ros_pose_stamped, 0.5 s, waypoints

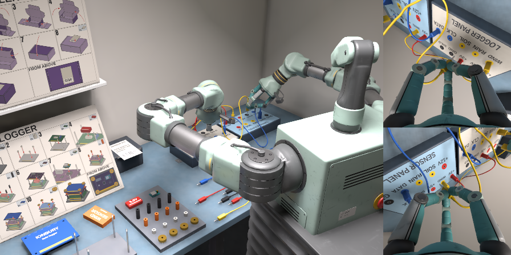R 712 -203 130, 32 57 -76, 46 61 65, 3, tips 0 -5 144, 12 4 146, -10 3 147. L 658 15 132, 56 -30 -77, -69 35 -64, 5, tips 0 8 144, 11 -4 145, -11 -3 145. Base. Camera -603 701 910, 78 -38 -49, -44 -90 0
right_pose: {position: {x: 0.7116, y: -0.2032, z: 0.1301}, orientation: {x: 0.284, y: 0.893, z: 0.341, w: 0.071}}
right_gripper: {position: 0.0031}
right_thumb: {thumb_x: 0.0000, thumb_y: -0.0050, thumb_z: 0.1440}
right_index: {index_x: 0.0122, index_y: 0.0039, index_z: 0.1461}
right_middle: {middle_x: -0.0104, middle_y: 0.0032, middle_z: 0.1465}
left_pose: {position: {x: 0.6578, y: 0.0153, z: 0.1323}, orientation: {x: -0.490, y: 0.803, z: -0.293, w: 0.173}}
left_gripper: {position: 0.0047}
left_thumb: {thumb_x: 0.0000, thumb_y: 0.0077, thumb_z: 0.1443}
left_index: {index_x: 0.0112, index_y: -0.0035, index_z: 0.1449}
left_middle: {middle_x: -0.0110, middle_y: -0.0035, middle_z: 0.1451}
base: {forward: 0.0000, left: 0.0000, turn_left: 0.000}

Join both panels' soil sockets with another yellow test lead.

right_pose: {position: {x: 0.7125, y: -0.2011, z: 0.1145}, orientation: {x: 0.283, y: 0.892, z: 0.345, w: 0.073}}
right_gripper: {position: 0.0000}
right_thumb: {thumb_x: 0.0000, thumb_y: 0.0032, thumb_z: 0.1391}
right_index: {index_x: -0.0055, index_y: -0.0029, index_z: 0.1362}
right_middle: {middle_x: 0.0079, middle_y: -0.0044, middle_z: 0.1356}
left_pose: {position: {x: 0.6597, y: 0.0121, z: 0.1161}, orientation: {x: -0.491, y: 0.801, z: -0.296, w: 0.174}}
left_gripper: {position: 0.0000}
left_thumb: {thumb_x: 0.0000, thumb_y: 0.0066, thumb_z: 0.1440}
left_index: {index_x: -0.0077, index_y: -0.0005, index_z: 0.1339}
left_middle: {middle_x: 0.0080, middle_y: -0.0004, middle_z: 0.1341}
